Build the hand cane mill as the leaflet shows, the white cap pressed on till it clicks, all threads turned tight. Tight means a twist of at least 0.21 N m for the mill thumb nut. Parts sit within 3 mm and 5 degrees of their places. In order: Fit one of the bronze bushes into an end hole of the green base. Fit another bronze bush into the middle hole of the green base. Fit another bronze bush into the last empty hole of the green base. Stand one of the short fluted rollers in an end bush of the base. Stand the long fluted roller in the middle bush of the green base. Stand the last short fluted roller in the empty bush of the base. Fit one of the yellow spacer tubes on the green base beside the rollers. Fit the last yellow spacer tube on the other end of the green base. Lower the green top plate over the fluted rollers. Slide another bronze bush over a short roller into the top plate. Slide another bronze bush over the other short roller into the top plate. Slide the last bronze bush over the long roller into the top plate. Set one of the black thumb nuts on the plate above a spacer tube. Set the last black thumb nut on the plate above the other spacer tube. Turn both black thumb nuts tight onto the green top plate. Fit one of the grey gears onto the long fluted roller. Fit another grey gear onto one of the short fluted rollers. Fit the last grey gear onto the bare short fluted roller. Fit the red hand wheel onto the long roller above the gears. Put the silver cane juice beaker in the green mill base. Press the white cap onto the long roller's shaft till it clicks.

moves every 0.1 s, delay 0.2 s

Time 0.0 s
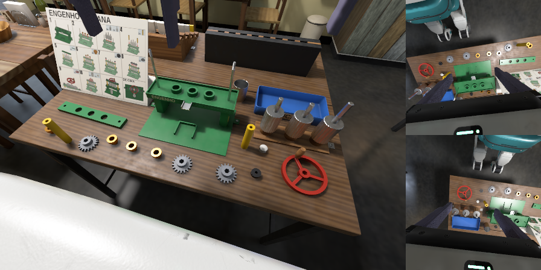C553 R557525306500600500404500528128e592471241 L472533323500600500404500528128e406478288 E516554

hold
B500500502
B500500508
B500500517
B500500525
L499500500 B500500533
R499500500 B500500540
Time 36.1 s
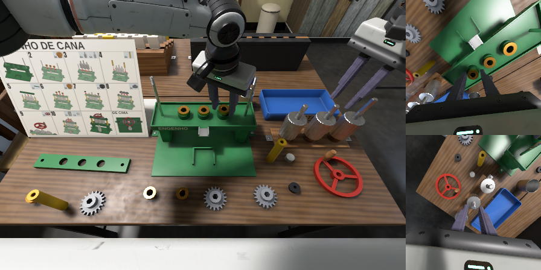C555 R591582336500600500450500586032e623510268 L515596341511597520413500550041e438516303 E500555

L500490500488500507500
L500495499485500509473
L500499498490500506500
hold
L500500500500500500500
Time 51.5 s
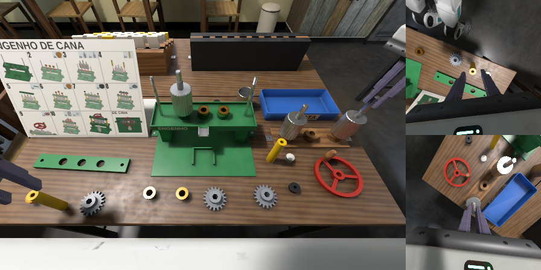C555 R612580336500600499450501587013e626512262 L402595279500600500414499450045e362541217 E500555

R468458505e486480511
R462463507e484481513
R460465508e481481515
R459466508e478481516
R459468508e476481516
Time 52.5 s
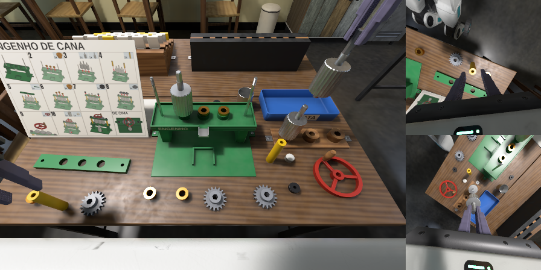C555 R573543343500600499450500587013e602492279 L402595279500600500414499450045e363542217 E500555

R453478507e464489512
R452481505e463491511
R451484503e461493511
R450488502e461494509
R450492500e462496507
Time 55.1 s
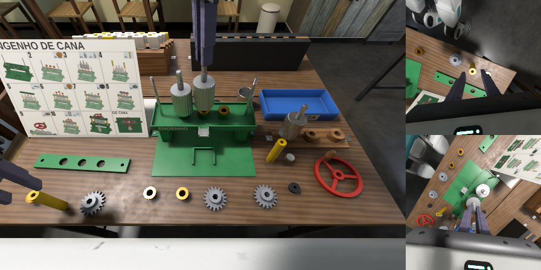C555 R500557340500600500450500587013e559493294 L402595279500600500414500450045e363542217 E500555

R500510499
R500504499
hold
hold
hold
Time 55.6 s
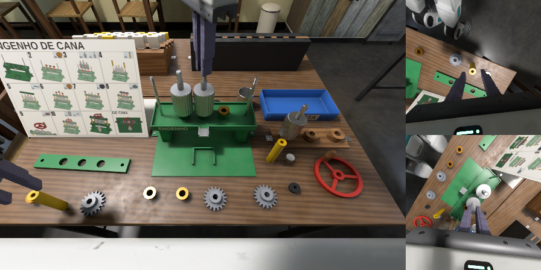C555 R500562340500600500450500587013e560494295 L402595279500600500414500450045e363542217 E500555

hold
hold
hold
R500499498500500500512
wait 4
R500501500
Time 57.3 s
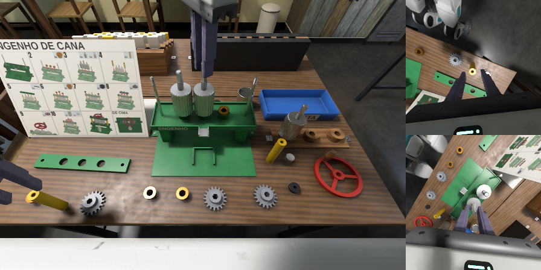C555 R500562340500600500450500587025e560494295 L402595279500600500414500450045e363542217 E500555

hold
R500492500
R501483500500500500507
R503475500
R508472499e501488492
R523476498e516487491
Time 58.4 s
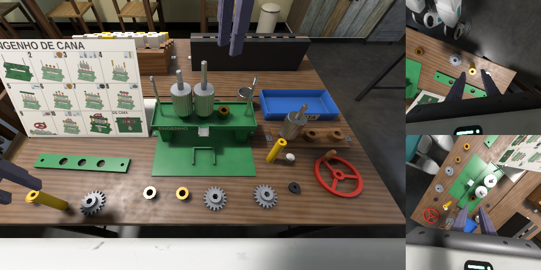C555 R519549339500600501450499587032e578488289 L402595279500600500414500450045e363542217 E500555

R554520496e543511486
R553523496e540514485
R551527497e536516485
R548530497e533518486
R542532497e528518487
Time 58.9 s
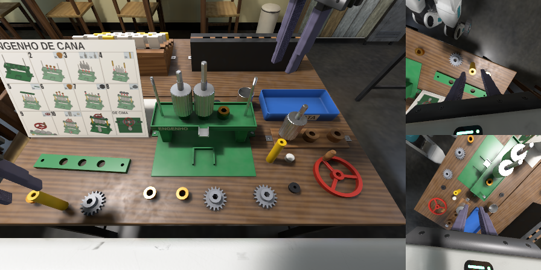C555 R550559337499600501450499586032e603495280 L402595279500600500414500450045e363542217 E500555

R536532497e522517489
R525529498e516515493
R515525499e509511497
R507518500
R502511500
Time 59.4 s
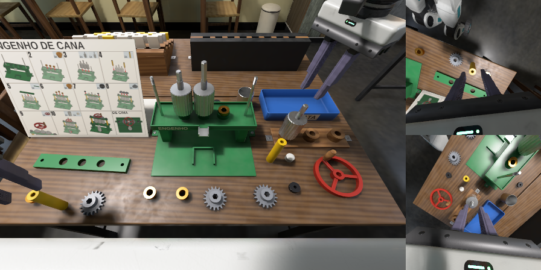C555 R569576336500600500450500586032e614504275 L402595279500600500414500450045e363542217 E500555

R500505500
hold
hold
hold
R499507500
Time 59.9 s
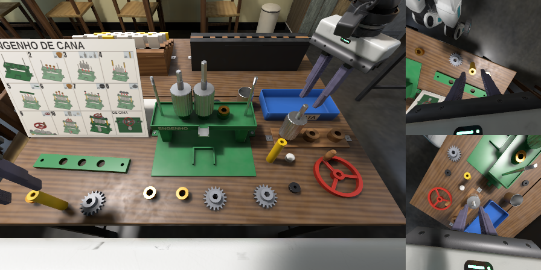C555 R570581336500600500450500587032e615505275 L402595279500600500414500450045e363542217 E500555

R499514501
R500519501
R500519500
R500516499
R500510500
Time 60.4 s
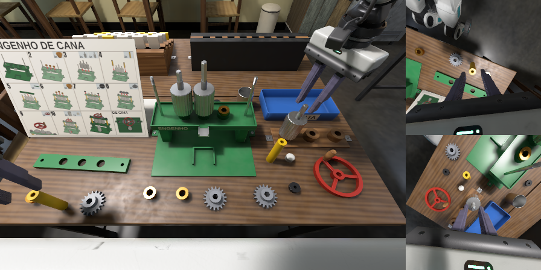C555 R570588336500600500450500586032e615508277 L402595279500600500414500450045e363542217 E500555

R500505500
hold
hold
R500500500499500500468
hold
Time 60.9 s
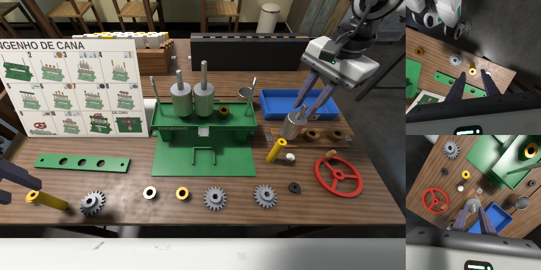C555 R570591336500600500450500587032e615509277 L402595279500600500414500450045e363542217 E500555

hold
hold
hold
hold
hold
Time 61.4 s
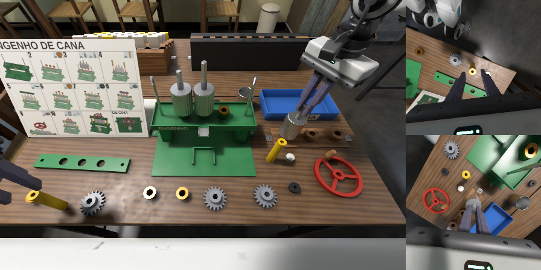C555 R570591336500600500450500587013e615509277 L402595279500600500414500450045e363542217 E500555

hold
R500491500
R500482500
R497469500e498486496
R492460498501499500500e496483496
R482457494501498500500e493483498
R472461490501497500500e489482500
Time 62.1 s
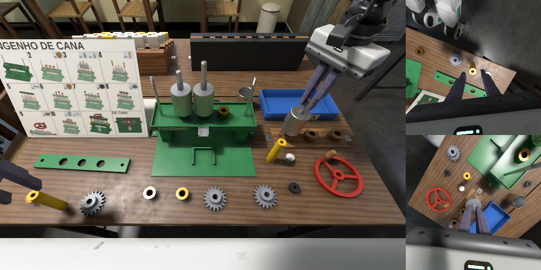C555 R568581335500600499449501586013e614505276 L402595279500600500414500450045e363542217 E500555

R465465488501496500500e485481503
R461468487500496500500e483482505
R459471487500496500500e479482507
R458473490500496501500e476482508
R456474494500496501500e472484510
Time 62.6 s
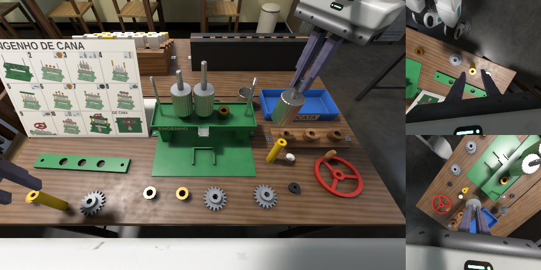C555 R549563329500600500443500583013e605495278 L402595279500600500414500450045e363542217 E500555

R455476499501497500500e467485512
R455481506501496500500e463489514
R457485514501496500500e460494516
R463493521500497500500e462501517
R471501524501497501500e466504516
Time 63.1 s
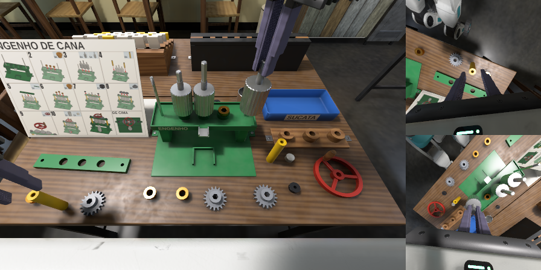C555 R525552330500600499438501578013e585488286 L402595279500600500414500450045e363542217 E500555

R481510521e477508513
R490515516e486510510
R496514509500500500500e493507506
R500509503e498504503
R501503500e501501501
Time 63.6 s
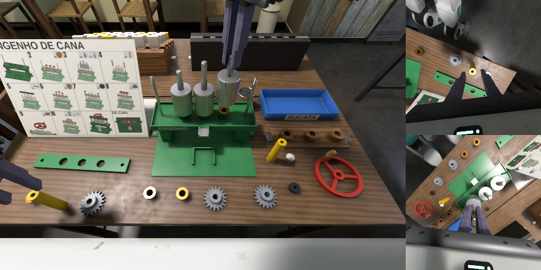C555 R515559340499600500435500576013e574493293 L402595279500600500414500450045e363542217 E500555

Re501500500
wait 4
R500496499
hold
hold
hold
R499500500
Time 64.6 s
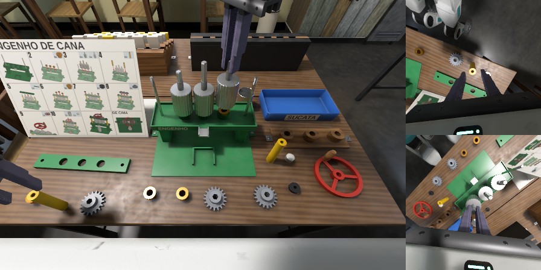C555 R515560340499600500435500576013e574493293 L402595279500600500414500450045e363542217 E500555

R499504500501500499500
R500508500
R500509500
R500510499
R500510499
R500505499
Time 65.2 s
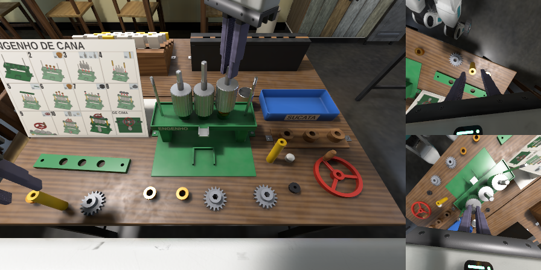C555 R515565340500600500435500576013e574495294 L402595279500600500414500450045e363542217 E500555

hold
hold
R500499499500500500512
hold
hold
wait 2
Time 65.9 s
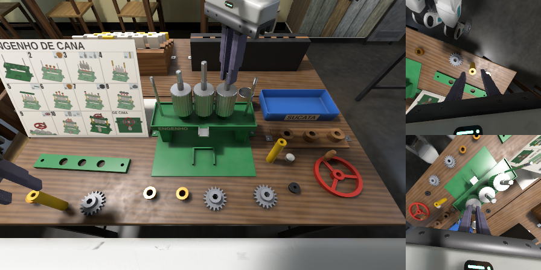C555 R515568340500600501436500576016e575496295 L402595279500600500414500450045e363542217 E500555

R500501500
hold
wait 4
R500501501
hold
hold
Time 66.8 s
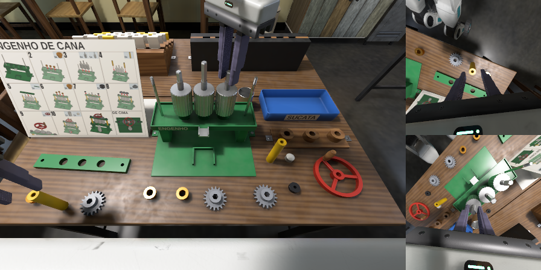C555 R515568340500600501435500576025e574496295 L402595279500600500414500450045e363542217 E500555

hold
R500491500
R500481499500500500521
R504473497e501487492
R510473494
R524484485
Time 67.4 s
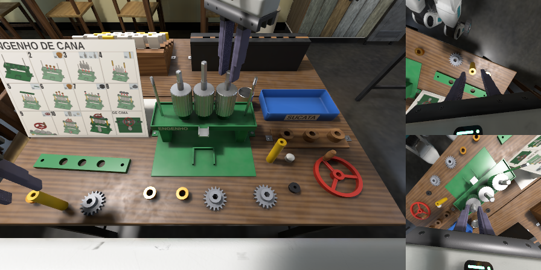C555 R515563340500600500435500576027e574493293 L402595279500600500414500450045e363542217 E500555

R537499476
R545515471
R546528470e550508479
R543537472499500500500e545513479
R539542474e540518481
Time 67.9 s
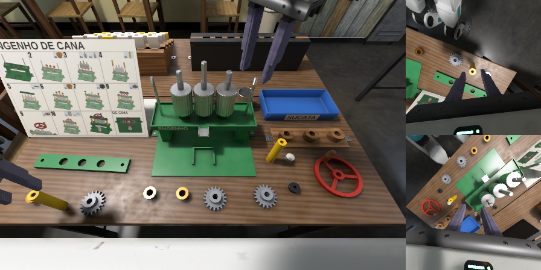C555 R533561329500600501435499576046e597493283 L402595279500600500414500450045e363542217 E500555

R533545478e533521485
R527546482e525521489
R519541487e516517494
R511534492499500500500
R505524497
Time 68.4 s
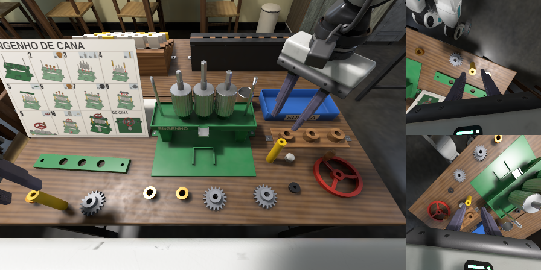C555 R551585316500600500435499576046e613503275 L402595279500600500414500450045e363542217 E500555

R502515499
R500506500
hold
hold
hold
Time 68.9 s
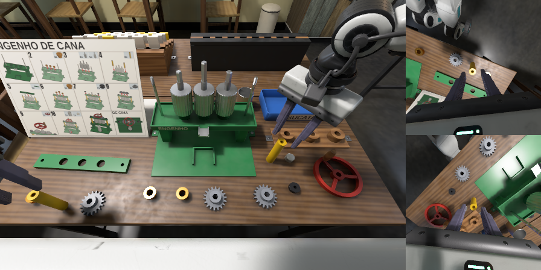C555 R554595315500600500435500576046e614506276 L402595279500600500414500450045e363542217 E500555

R500500500
R500501500
R500508500
R500515500
R500519500
R500520500
R500517500
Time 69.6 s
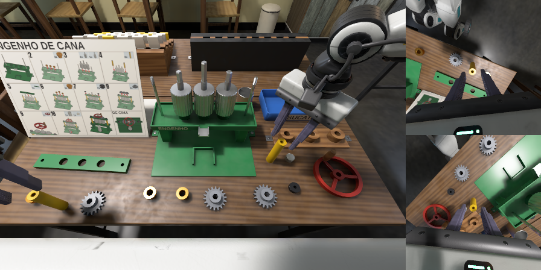C555 R553599315500600500435500576046e614509278 L402595279500600500414500450045e363542217 E500555

R500511500
R500505500
hold
hold
R500500500500500500460
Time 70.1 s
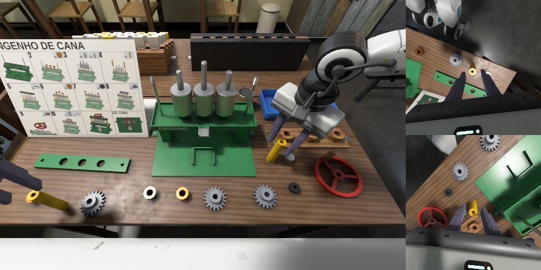C555 R553606315500600500435500576046e614511279 L402595279500600500414500450045e363542217 E500555

R500500500500500500460
R500500500500500500460
R500500500500500500460
R500500500500500500477
hold
hold
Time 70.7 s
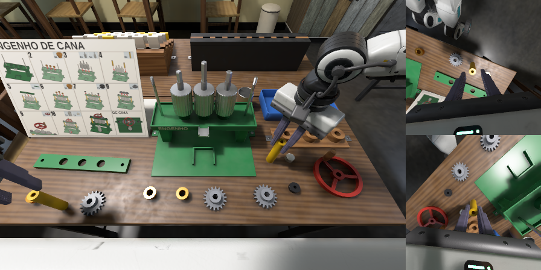C555 R553606315500600500435500576023e614511279 L402595279500600500414500450045e363542217 E500555

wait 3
R500492500
R500482500
R499467502
R498454503
R496446505
R494444507
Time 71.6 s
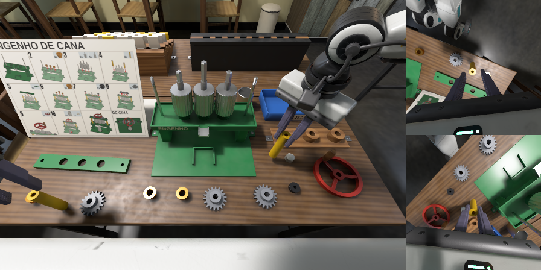C555 R553592316500600500435500576023e615506276 L402595279500600500414500450045e363542217 E500555

R492444509e489478498
R491444511e485476500
R488445513e481478503
R486447516e477479506
R482450521e471480510
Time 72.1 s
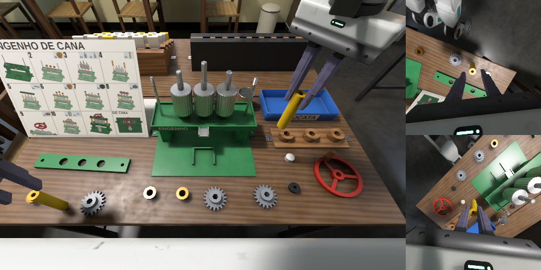C555 R548561321500600500435500576023e608495275 L402595279500600500414500450045e363542217 E500555

R479454525e466482513
R476465528
R475478530
R479496526
R484509519
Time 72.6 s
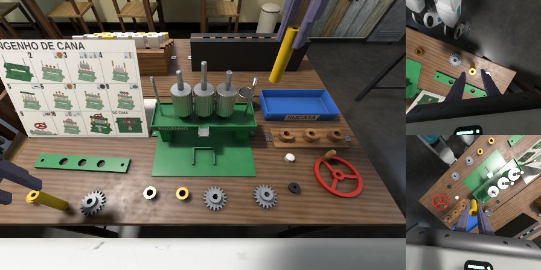C555 R536539335500600499435501576023e588487284 L403595279500600500414500450045e363542217 E500555

R492513510
R498510504
R501506501
hold
hold
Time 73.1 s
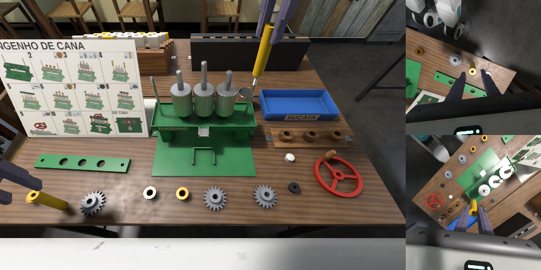C555 R532544340500600500435500576023e584489287 L402595279500600500414500450045e363542217 E500555

hold
R499502500
R499506500
R500507500
R501506500
R500506500
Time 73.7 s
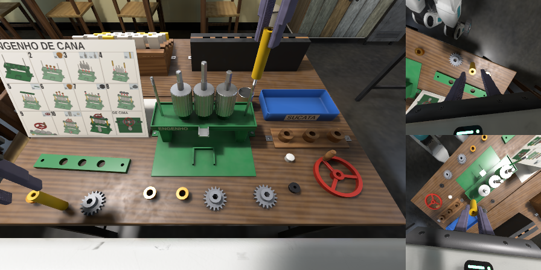C555 R532546340500600500435500576023e584490288 L402595279500600500414500450045e363542217 E500555

R500507500
R500505500
hold
hold
R500510500
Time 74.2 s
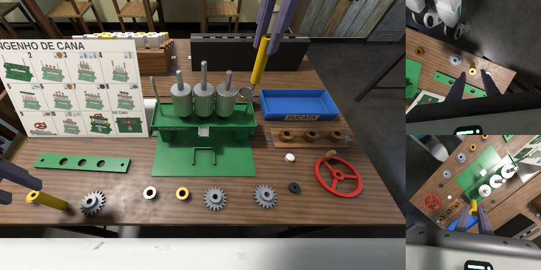C555 R532549340500600500435500576023e585491288 L402595279500600500414500450045e363542217 E500555

R500522500e505505501
R500531500e506507502
R500536500
R500539500
R500539500
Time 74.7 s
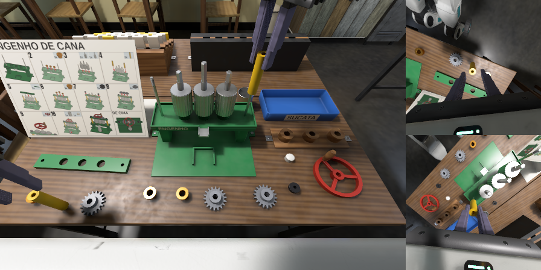C555 R532562341500600500435500576023e587495290 L402595279500600500414500450045e363542217 E500555

R500535500
R500529500
R500520499
R500513500
R500506500
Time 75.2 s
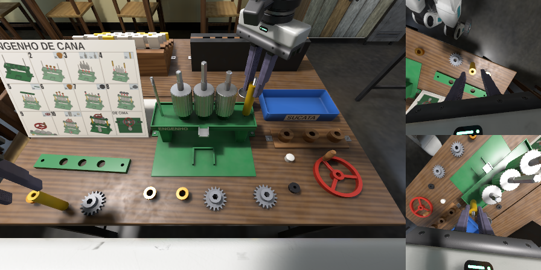C555 R532580340500600500435500576023e589502293 L402595279500600500414500450045e363542217 E500555

hold
hold
R500500500500500500510
hold
hold
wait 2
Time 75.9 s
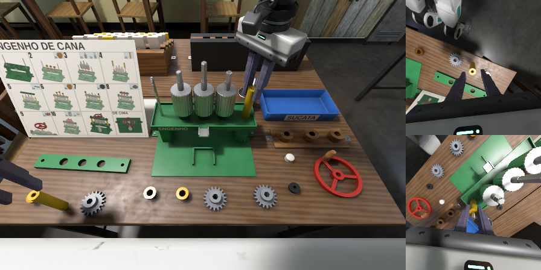C555 R532581341500600500435500576033e589503293 L402595279500600500414500450045e363542217 E500555

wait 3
R500492500e499493497 L501508500500501500500
R500481500 L503516501
R499467500 L502519500
R501457499 L500519500
R506459495 L500516500501500500500
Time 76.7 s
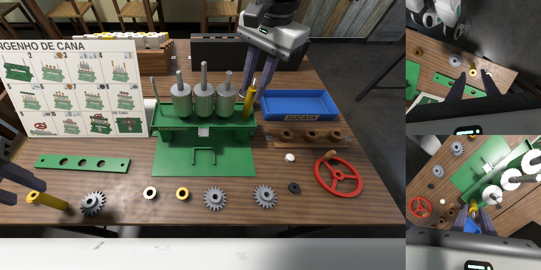C555 R532575340500600500435500576033e589499292 L403600279500600500413500450045e363541217 E500555

R514467490 L500511500501500500460
R529479480e526490478 L501505500500500500460
R541490471 L500501500500500500460
R547500466
R549508466 L500500500500500500460
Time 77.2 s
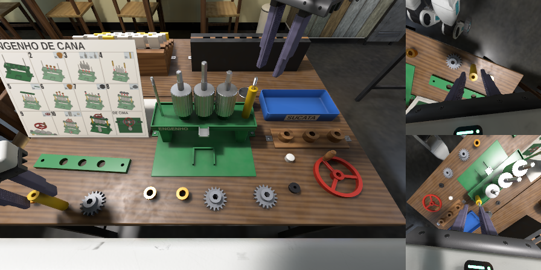C555 R541557334500600500435500576033e600493281 L403606279500600500413500451045e363541216 E500555

R548513466 L500500500500500500477
R548516466e541520461
R548518466e538525459
R547519466e534531458
R546518467
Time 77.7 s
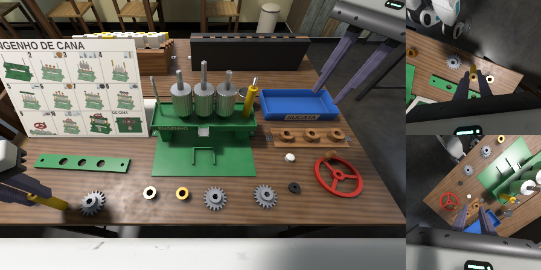C555 R568563315499600501435499576033e624504260 L403606279500600500413500451023e363541216 E500555

R542516470
R531511478
R520506486
R510502494
hold
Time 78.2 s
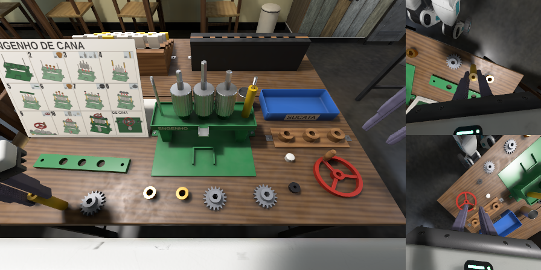C554 R589571300499600500435499576033e635521241 L403606279500600500413500451023e363541216 E500555

R501500500
hold
L500499500
L501492501
L504481503
